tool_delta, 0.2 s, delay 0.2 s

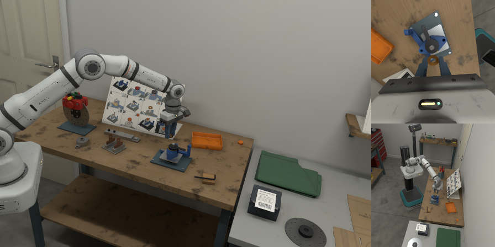R 1 712 1210, 0 100 0, -63 0 -77, 29. Base. Camera 852, 5 47 88, 99 -10 0

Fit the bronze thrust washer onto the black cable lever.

R523499516500500500471
